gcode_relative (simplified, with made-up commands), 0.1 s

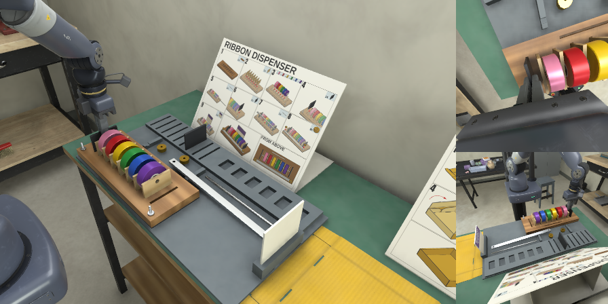R 431 261 82, -1 -1 -100, 0 -100 1, 5. Base. Camera 121 -549 637, 55 56 -61, 72 -70 1

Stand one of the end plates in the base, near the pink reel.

G91 G1 X0.0 Y0.0 Z0.0 A0.0 B0.0 C0.0 S16.0
